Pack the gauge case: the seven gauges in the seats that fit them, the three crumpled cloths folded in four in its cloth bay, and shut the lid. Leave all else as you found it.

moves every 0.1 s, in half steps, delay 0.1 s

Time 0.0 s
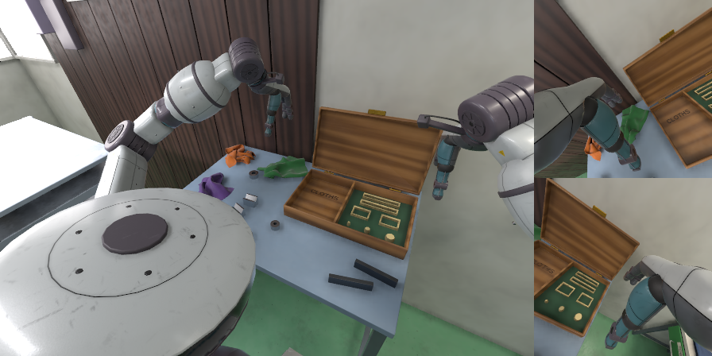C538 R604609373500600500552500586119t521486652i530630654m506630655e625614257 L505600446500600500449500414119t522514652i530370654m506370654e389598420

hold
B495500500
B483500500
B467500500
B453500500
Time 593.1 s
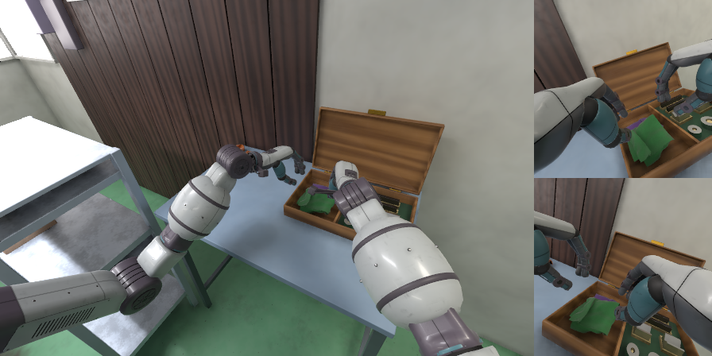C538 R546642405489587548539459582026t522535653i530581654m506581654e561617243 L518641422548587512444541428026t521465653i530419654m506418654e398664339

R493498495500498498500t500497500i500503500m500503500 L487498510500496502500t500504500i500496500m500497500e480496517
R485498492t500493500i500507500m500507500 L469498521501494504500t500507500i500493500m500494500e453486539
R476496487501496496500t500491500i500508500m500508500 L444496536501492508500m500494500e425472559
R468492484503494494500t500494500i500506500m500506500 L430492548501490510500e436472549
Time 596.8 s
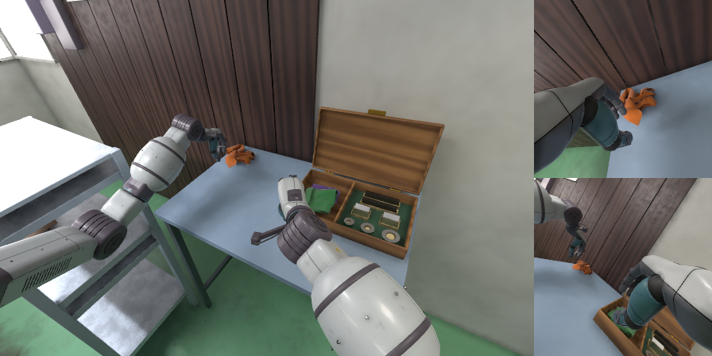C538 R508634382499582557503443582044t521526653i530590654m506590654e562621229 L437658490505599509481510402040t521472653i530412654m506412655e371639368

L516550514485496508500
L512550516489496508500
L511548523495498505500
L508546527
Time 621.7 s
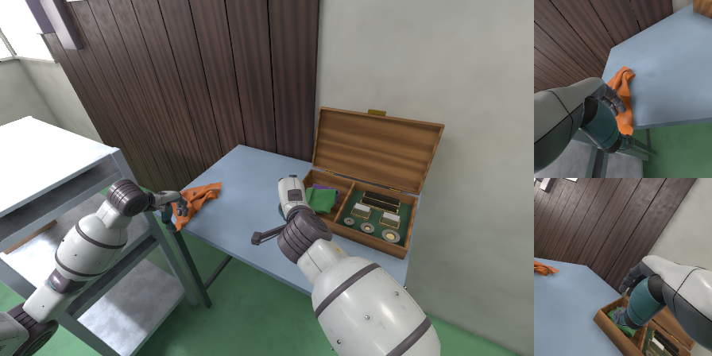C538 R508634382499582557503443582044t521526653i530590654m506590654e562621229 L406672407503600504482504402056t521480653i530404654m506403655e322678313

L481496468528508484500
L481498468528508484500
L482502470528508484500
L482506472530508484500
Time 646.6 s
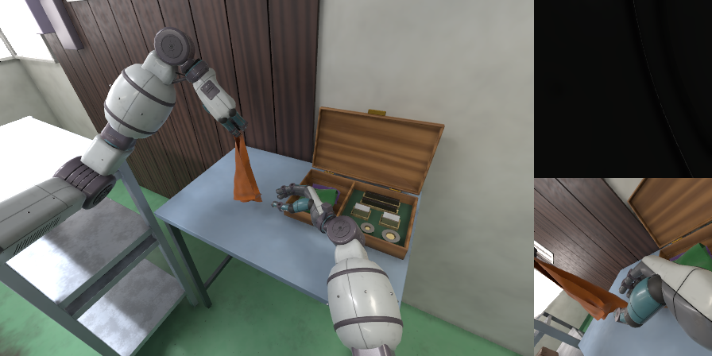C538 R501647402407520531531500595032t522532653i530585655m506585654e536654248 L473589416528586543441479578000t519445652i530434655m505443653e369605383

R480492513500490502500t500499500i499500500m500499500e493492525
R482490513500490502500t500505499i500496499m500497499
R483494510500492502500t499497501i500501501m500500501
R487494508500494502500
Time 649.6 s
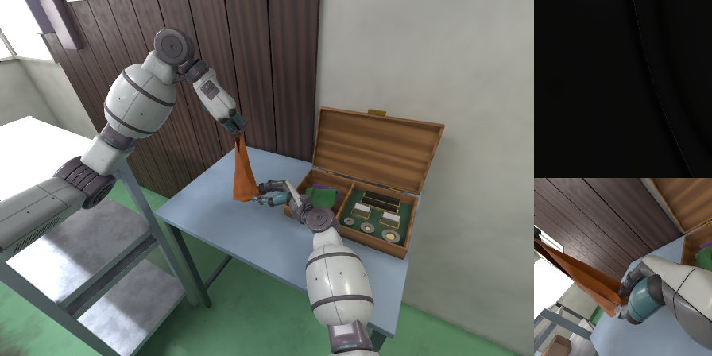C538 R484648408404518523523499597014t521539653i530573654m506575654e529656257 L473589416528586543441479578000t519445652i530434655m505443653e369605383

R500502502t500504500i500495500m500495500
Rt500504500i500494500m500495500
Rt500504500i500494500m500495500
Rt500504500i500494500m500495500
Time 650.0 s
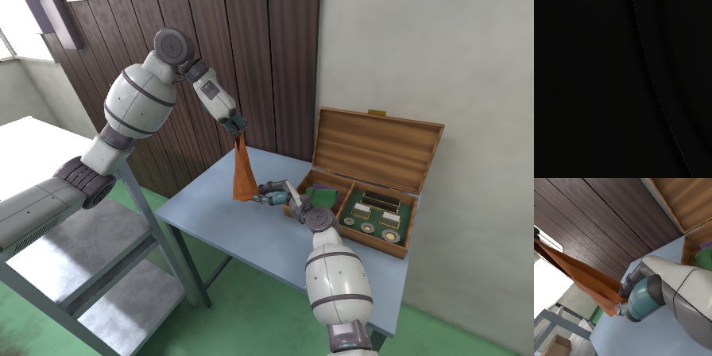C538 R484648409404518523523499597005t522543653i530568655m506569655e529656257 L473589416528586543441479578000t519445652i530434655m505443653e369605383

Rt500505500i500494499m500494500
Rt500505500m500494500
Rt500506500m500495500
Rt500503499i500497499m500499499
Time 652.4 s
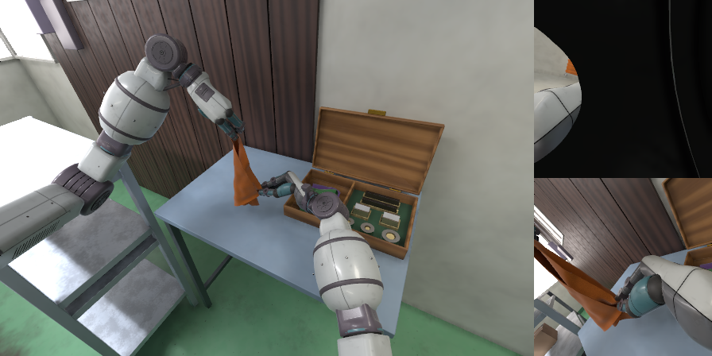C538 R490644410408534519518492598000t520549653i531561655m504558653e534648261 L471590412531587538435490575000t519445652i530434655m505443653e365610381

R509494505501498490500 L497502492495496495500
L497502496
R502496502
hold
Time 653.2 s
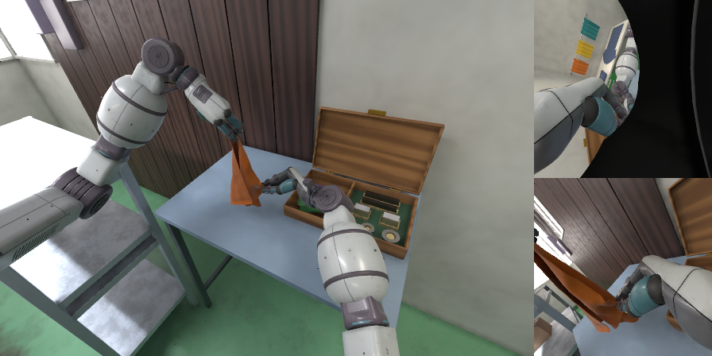C538 R492643411410539518516491598000t520549653i531561655m504558653e536645263 L471590410532587537433494574000t519445652i530434655m505443653e364613381

Le508506499
Le527522492
Le546534485
R500500500 Le556536482
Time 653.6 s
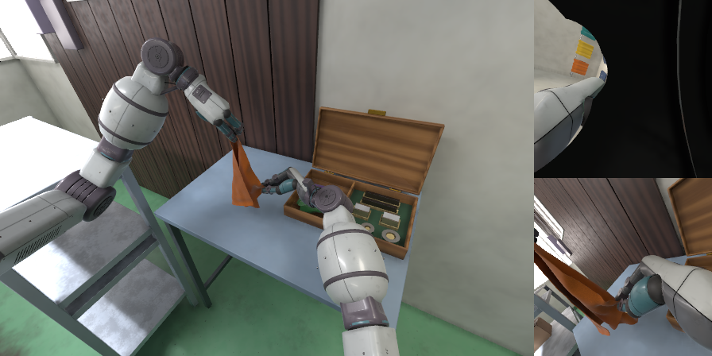C538 R491643411410539518516491598000t520549653i531561655m504558653e536645263 L471590410533587536433494574000t520445652i530434655m505443653e368616379

Le558536482
Le552530483
hold
hold
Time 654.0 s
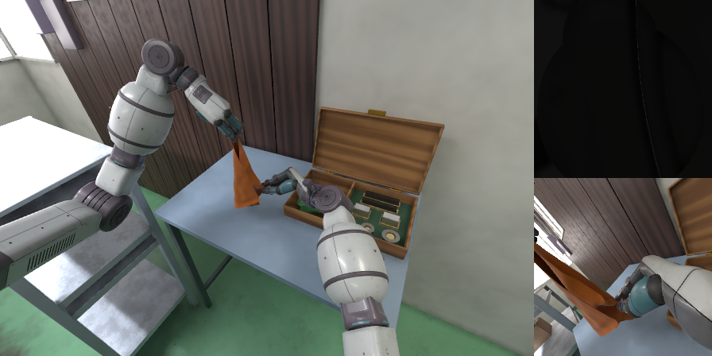C538 R491643411410539518516491598000t520549653i531561655m504558653e536645263 L471590410533587536433494574000t520445652i530434655m505443653e377622376

hold
hold
hold
hold
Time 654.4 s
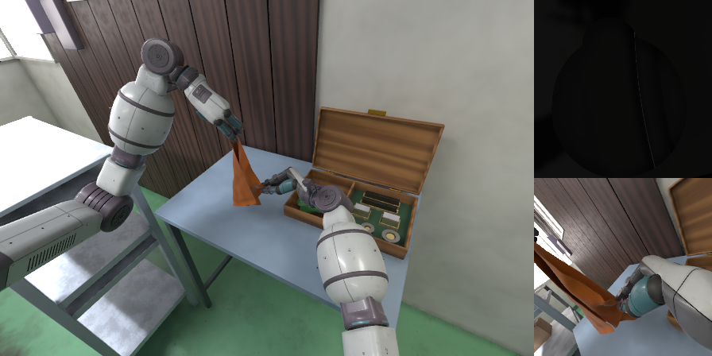C538 R491643411410539518516491598000t520549653i531561655m504558653e536645263 L471590410532587537433494574000t520445652i530434655m505443653e378622376

R500496502501498496500 L497500494498498498500
R501492504503496490500 L494500489495496497500e484504500
R499484506504496483500 L492502483493496495500e472506500
R497482506503494479500 L489502479493494493500e466508501
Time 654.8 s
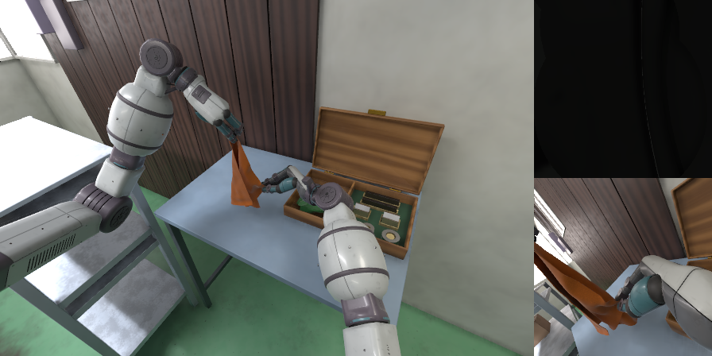C538 R492642412412544517513488598000t520549653i531561655m504558653e537642264 L470590408533588535431497573000t520445652i530434655m505443653e375623376

R497480506503494477500 L488504475493494493500e465514497
R499480508503494477500 L488502475491494493500e465512497
R499478508505494477500 L490500473491494493500e465510497
R497482508505494477500 L490502475491494491500e465514495
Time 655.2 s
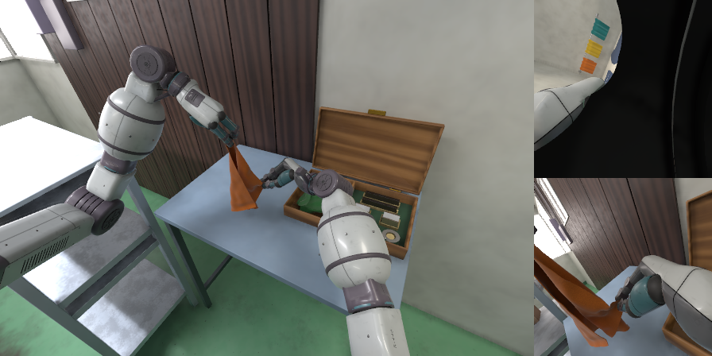C538 R491638413419557515507484598000t520549653i531561655m504558653e540636268 L468590403536588532428504569000t520445652i530434655m505443653e368625376

R497480508505494477500 L488504475491494491500e473520492
R499478508503494477500 L486502476491494491500
R499480508503494477500 L488504475491494493500
R499482508503494477500 L490504475491494493500
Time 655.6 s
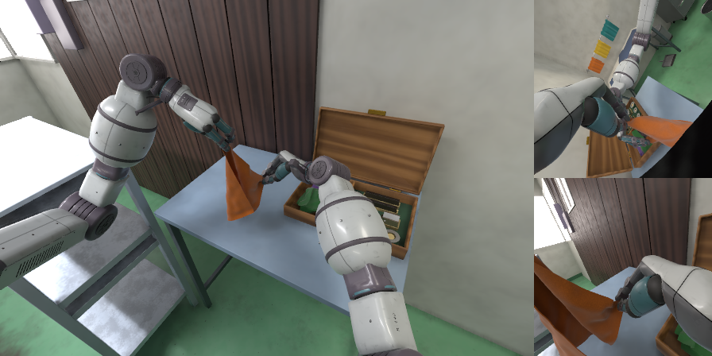C538 R491635415428568513501481598000t520549653i531561655m504558653e541631271 L466591398539587529426511566000t520445652i530434655m505443653e364628374

R497480506505494477500 L490504475491494493500
R495480507505494477500 L490506475491494493500
R495478507505494477500 L489508477491494493500
R493476507503492477500 L489508477491494493500
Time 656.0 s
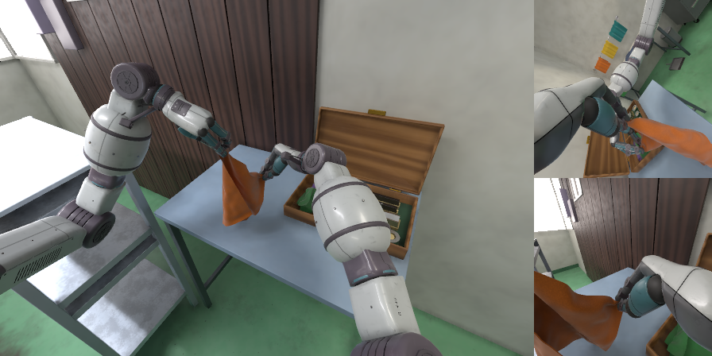C538 R491631416439578513493478597000t519549653i531561655m504558653e543625274 L465592393542587526423519561000t520445652i530434655m505443653e361633371

R493476505503494477500 L489510479491494493500
R491476505503494477500 L489510477493494493500
R492478503505494477500 L489512477493494493500
R490474503505494477500 L489512477493494493500
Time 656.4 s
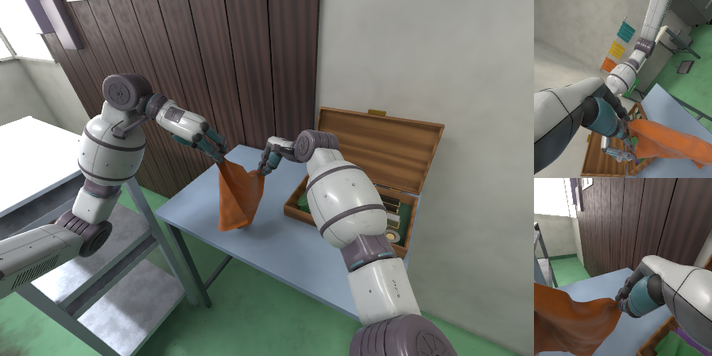C538 R490627417451586512485478596000t519549653i531561655m504558653e543618277 L462594388545586523422526557000t520445652i530434655m505443653e357639368

R490474503503494477500 L489514479491494493500
R488474504503494477500 L489514479491494493500
R490476503503494477500e504462516 L489514479491494493500
R490476503505492477500e504462514 L489514479493494493500
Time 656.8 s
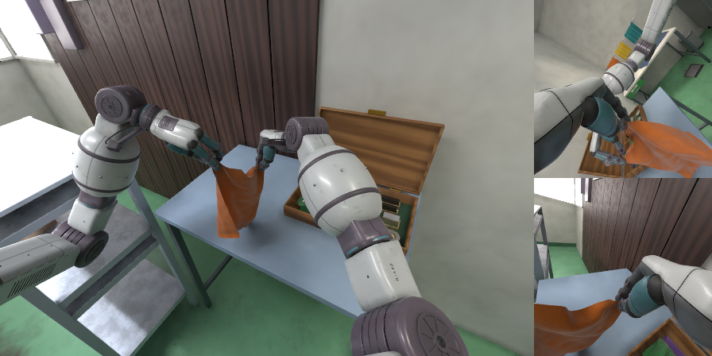C538 R489622418465593513478478595000t519549653i531561655m504558653e544612281 L460597383548585520421533551000t520445652i530434655m505443653e354645364

R490476503505492477500 L489514479493494493500
R490476501505494477500 L489516479491494493500
R488478502503494477500 L489516481491494493500
R488478502503494477500 L491518481493494493500
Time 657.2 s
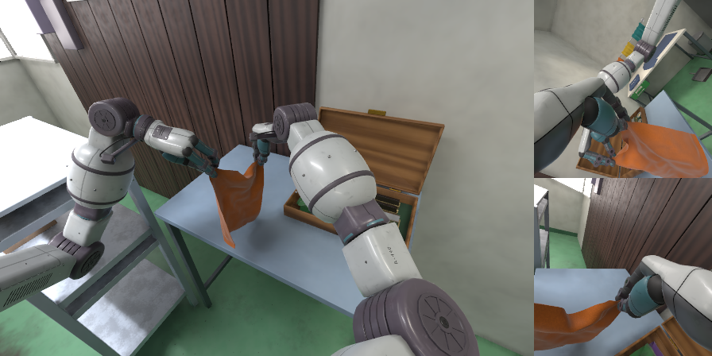C538 R487617419482597515469480593000t519549653i531561655m504558653e544603284 L458600378552584518420540545000t520445652i530434655m505443653e349652357

R490480501503494477500 L492518483493494493500
R492480499505494479500 L492520483493496495500
R492482499505494479500 L494522483493496495500
R492482499503494477500 L494522483493494495500
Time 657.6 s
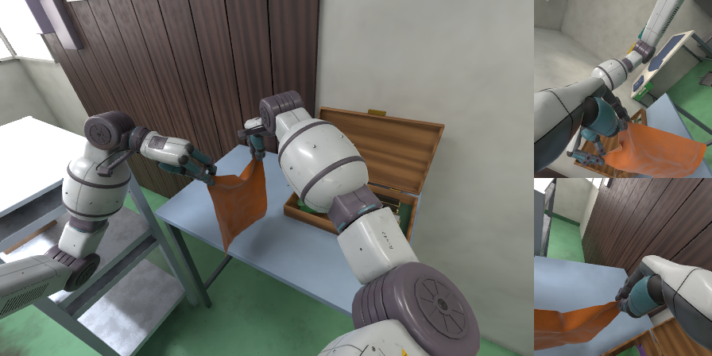C538 R486613419496598518462482591000t519549653i531561655m504558653e544598286 L457604375555582516421546540000t520445652i530434655m505443653e346658351

R492484499503494477500 L494522485493494495500
R492482499503494477500 L492520485495496495500e493532465
R492488499503494481500 L494518487495496495500e496528468
R496488501502496486500 L497514490
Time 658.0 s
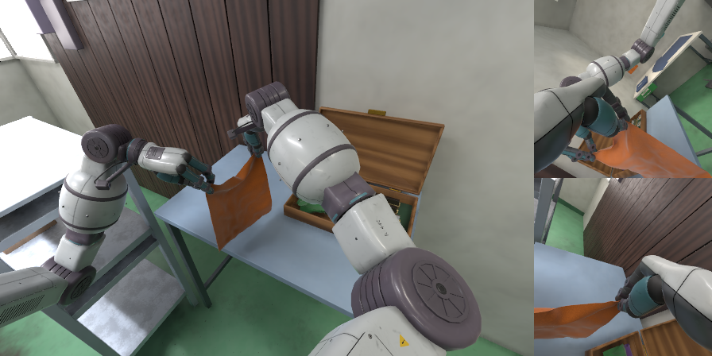C538 R485610419510597520456486588000t519549653i531561655m504558653e543593289 L455608372558580515421550535000t520445652i530434655m505443653e344664344

L499508496498498498500
R498500500
hold
R500500500
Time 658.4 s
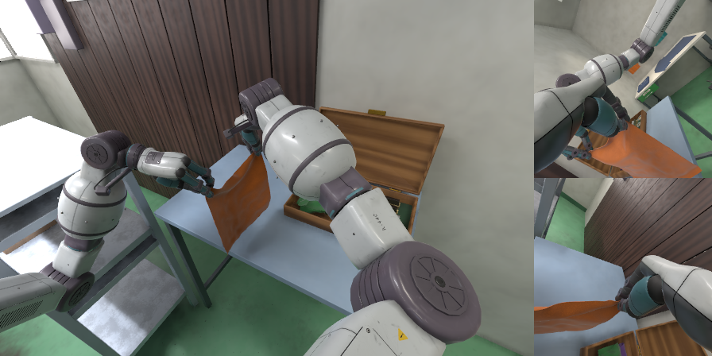C538 R485609419513597520455488588000t519549653i531561655m504558653e543592289 L455609371558580514421551534000t520445652i530434655m505443653e344666343

hold
hold
hold
hold
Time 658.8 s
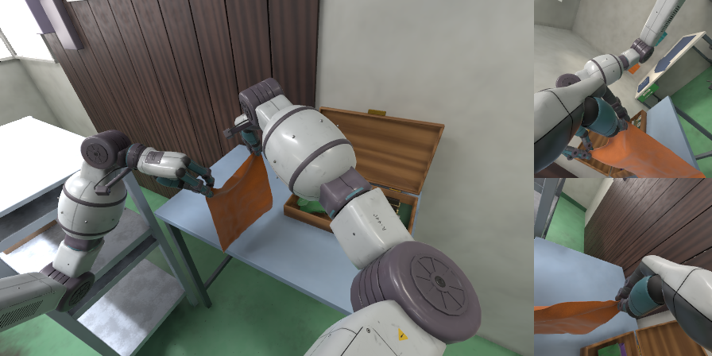C538 R485609419513597520455487588000t519549653i531561655m504558653e543592289 L455609371558580514421551534000t520445652i530434655m505443653e344665343

hold
hold
hold
hold
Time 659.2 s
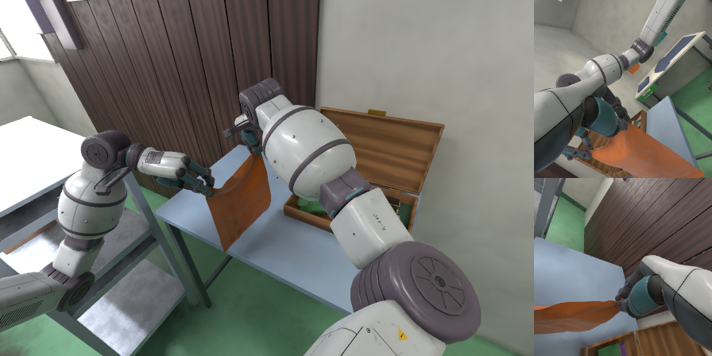C538 R485609419513597520455487588000t519549653i531561655m504558653e543592289 L455609371558580514421551534000t520445652i530434655m505443653e344665343

R500502500 L500504498
R500506500 L498506498
R500512500 L497510496
R500514500 L497512496
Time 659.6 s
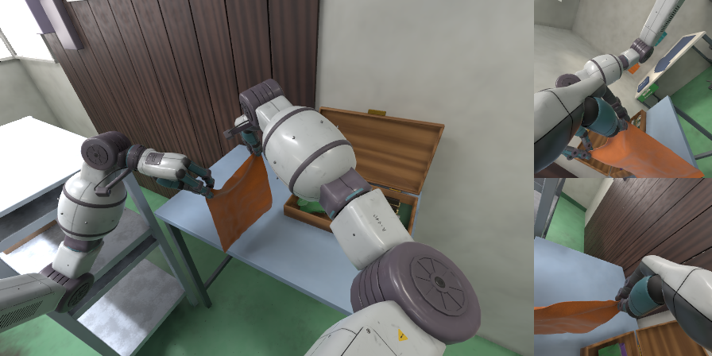C538 R485610419513597521455487588000t519549653i531561655m504558653e543592289 L455610371558580514421551534000t520445652i530434655m505443653e343666342

R500514502 L497516494
R500514502 L497514494
R500512500 L497512496
R500510500 L498508498
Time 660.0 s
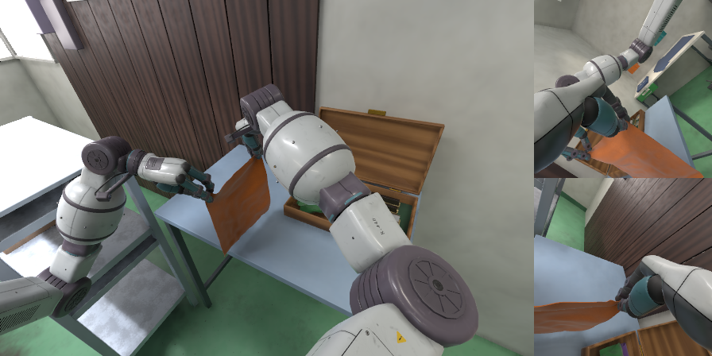C538 R485613419513597520455488588000t519549653i531561655m504558653e543593289 L454612370558580514421551534000t520445652i530434655m505443653e342667340

hold
hold
hold
hold
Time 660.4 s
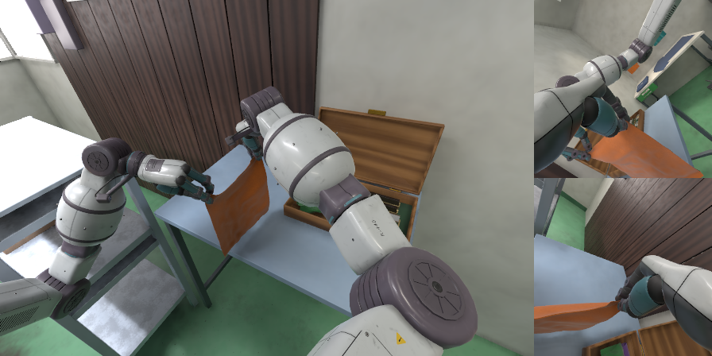C538 R485614419513597520455487588000t519549653i531561655m504558653e543594289 L454613370558580514421551534000t520445652i530434655m505443653e341668339

hold
hold
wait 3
R505506495 L506508497
R513514492 L513514492
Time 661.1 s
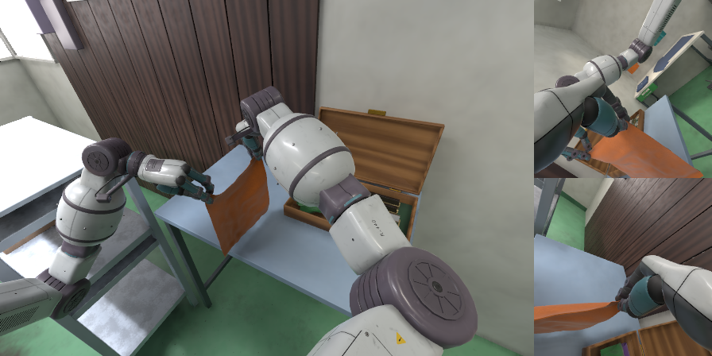C538 R485614419513597520455487588000t519549653i531561655m504558653e543594289 L454613370558580514421551534000t520445652i530434655m505443653e341668339

R522524487e517508477 L522522487498500500500
R528528484 L528526482
R530530482 L530530482498500502500
R530532482 L530530482498500502500
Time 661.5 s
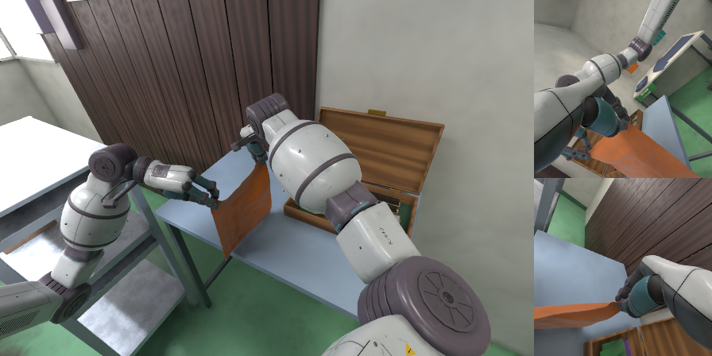C538 R490619416513597521455487588000t519549653i531561655m504558653e546597284 L459618367558580514421551534000t520445652i530434655m505443653e343671336

R532530481502498502500 L530530484e520516481
R532530481503498504500 L530530482498498502500e520516481
R531530479503500504500 L531530479499498504500e518514485
R532530481503500504500 L531528479e516512488
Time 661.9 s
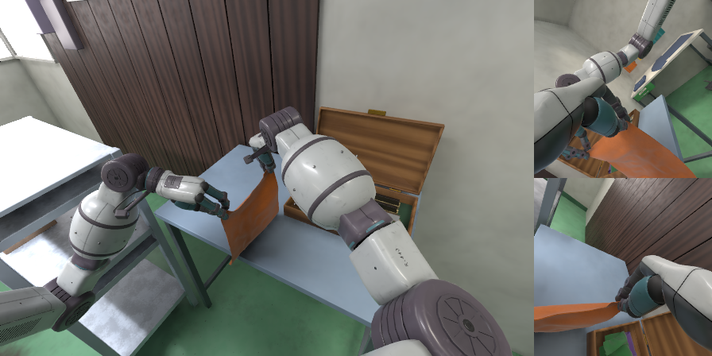C538 R495624413512597522454486588000t519549653i531561654m504558653e549600279 L464624364557581513420550533000t520445652i530434655m505443653e346673334

R534530481503498504500 L532528481498500502500e518512485
R532530481503498504500 L532528481498498502500
R532528481503498504500 L532528481499498504500
R531530479503498504500 L531528479
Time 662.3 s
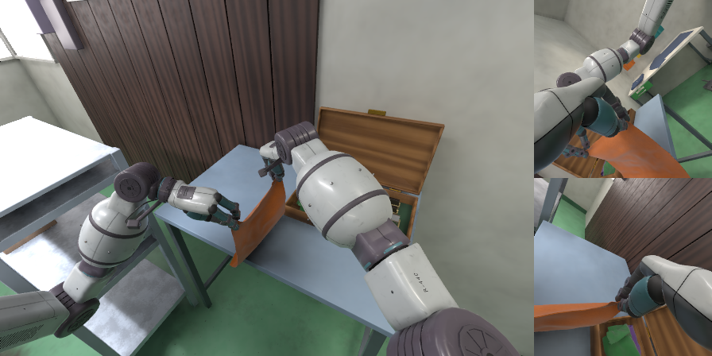C538 R502631409509597524454483587000t519549653i531561654m504558653e553606270 L472631359554583513418548532000t520445652i530434655m505443653e350676330

R533528479503500504500 L530528482499500504500
R533528479503500504500 L531528479
R534528481503498504500 L531526479499498504500
R534526481503498504500 L533526479e526512484
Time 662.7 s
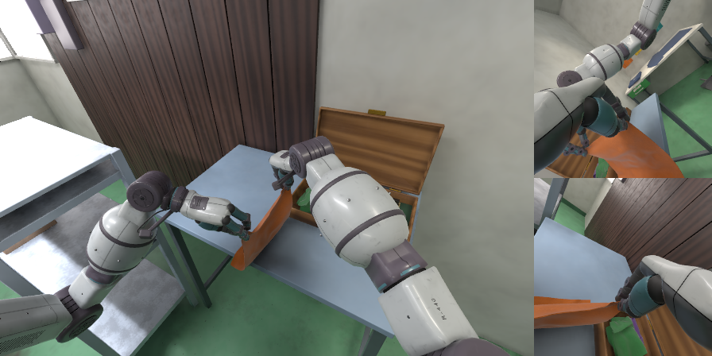C538 R508636405506597525454480586000t519549653i531561654m504558653e555609264 L477636356552585512417546531000t520445652i530434655m505443653e353677329

R533526479e513508466 L534524481499498504500e528510484
R535526479501500504500e513506466 L535526479499498504500e528510486
R535524479503500504500 L534522481499498504500e525506490
R535530479503498506500 L533526479499498504500e525508488
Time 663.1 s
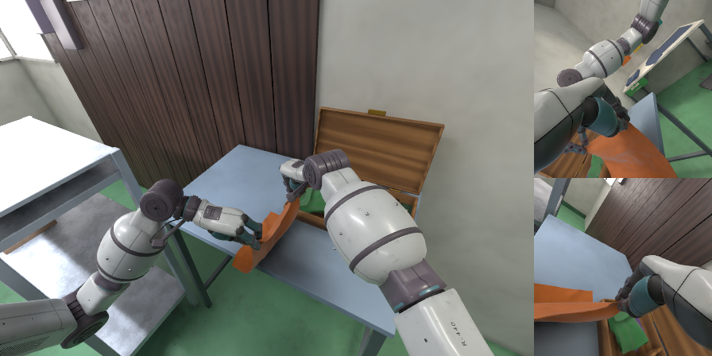C538 R515641401504596527453478586000t519549653i531561654m504558653e558611257 L484641351549586512415544530000t520445652i530434655m505443653e358679326

R533524479 L533522479499498504500e527506488
R535524479503498504500 L533524479499498504500e527506488
R533524479503500504500 L535524479499500504500e527506488
R534524481503500504500 L534524481501500504500e527504488
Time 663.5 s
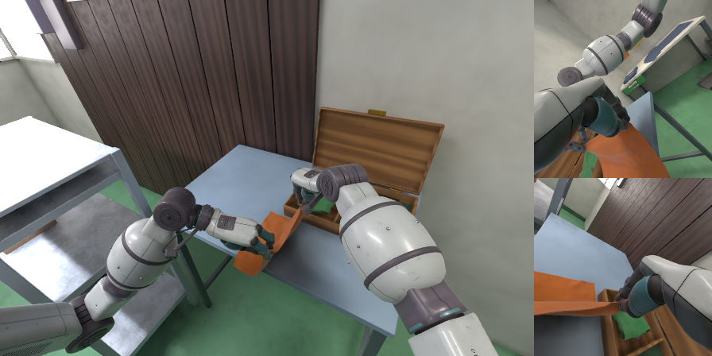C538 R523647396500596529453475585000t519549653i531561654m504558653e560614248 L492647347546588512413541528000t520445652i530434655m505443653e365681323

R528518484 L528518484501498504500
R520516487500498502500 L518512487
L509506493
R504502497
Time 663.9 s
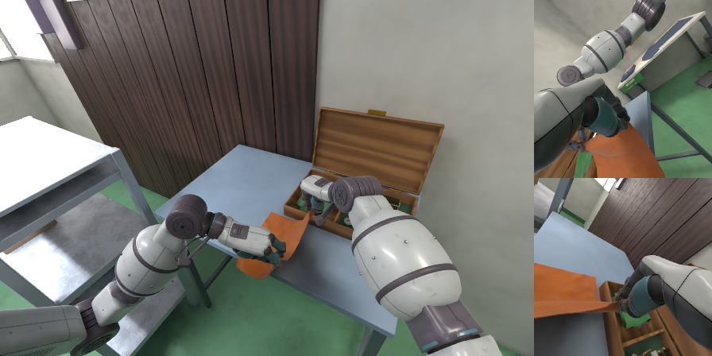C538 R528651393499596530453473584000t519549653i531561654m504558653e561616245 L497650344543589512412539528000t520445652i530434655m505443653e368682321

hold
hold
hold
hold
hold
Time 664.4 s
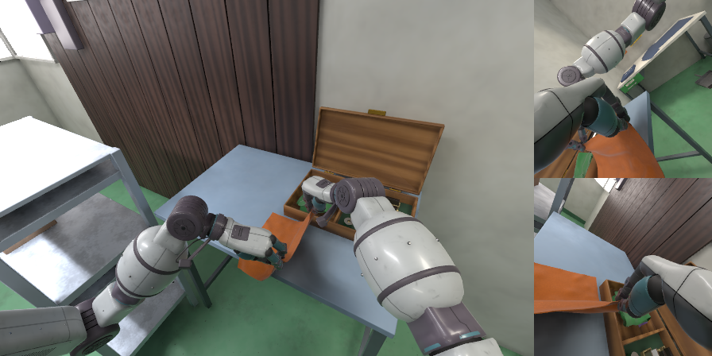C538 R528651393498596529453473584000t519549653i531561654m504558653e561616245 L497651343544589512412539528000t520445652i530434655m505443653e368682321

R493502505 L493502505
R485504510500500502500 L485504510
R474506514 L476506515
R468506517 L468506519498500500500
R464508519502500502500 L466508519
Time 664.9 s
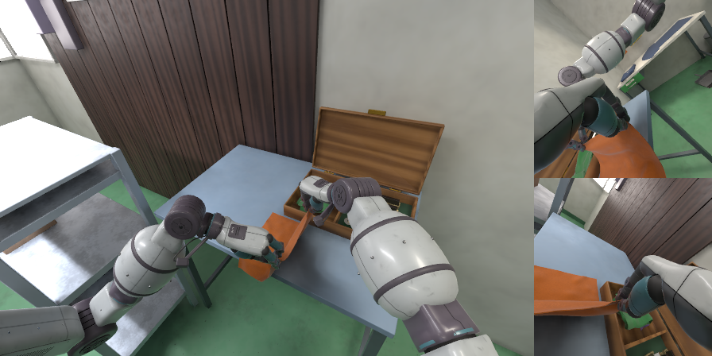C538 R525652395497596529453473584000t519549653i531561654m504558653e559617248 L494652346544589512412539528000t520445652i530434655m505443653e363681322

R467510521 L466510519
R468512519 L466512519
R466512519 L466512519e467500497
R466516519 L467516521e469502494
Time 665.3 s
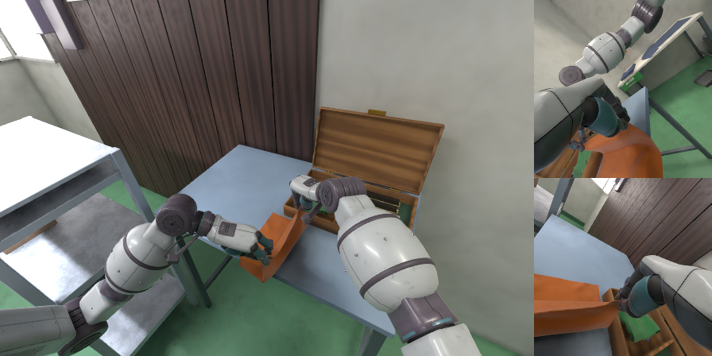C538 R518654399497595530454472584000t519549653i531561654m504558653e557619252 L486653350544589512412539527000t520445652i530434655m505443653e356681322

R468518519502500502500 L468518519e469502492
R470518518 L471518520
R472518518 L470518518500502498500
R470520518 L470522518
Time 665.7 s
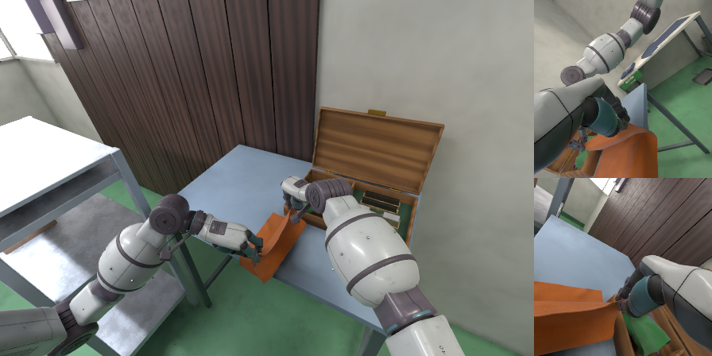C538 R511657403496595531454471584000t519549653i531561654m504558653e554622256 L480657354544589511412539528000t520445652i530434655m505443653e349681320

R470522518500498502500 L470522518
R472524518e488508518 L472524518498500500500
R474526516502500502500 L474526518
R474526516 L474526518
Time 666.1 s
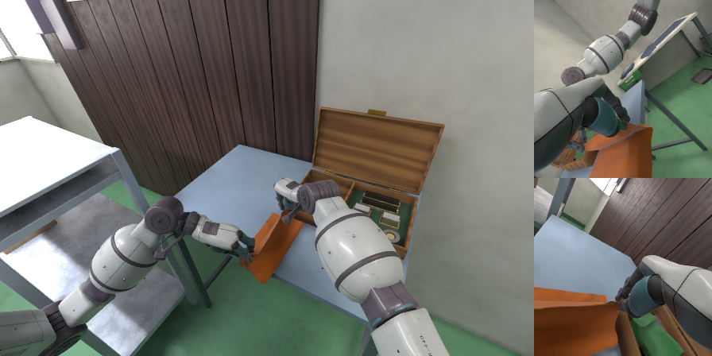C538 R506661406495595531453470583000t519549653i531561654m504558653e552624259 L475661357545589510413540528000t520445652i530434655m505443653e344681319

R476528515 L474528516500500498500
R476528515 L476530514
R478530513500498502500 L478530513
R481532511502498502500 L480532513e479502481
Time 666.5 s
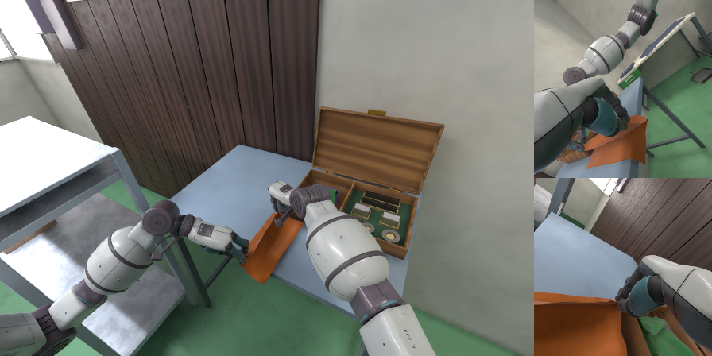C538 R501667409494595532454469583000t519549653i531561654m504558653e549627262 L469667360546588510413541528000t520445652i530434655m505443653e337681317

R483534510502500502500 L483534510
R487530508502500502500 L487528508
R493522505 L491522505
R496510503
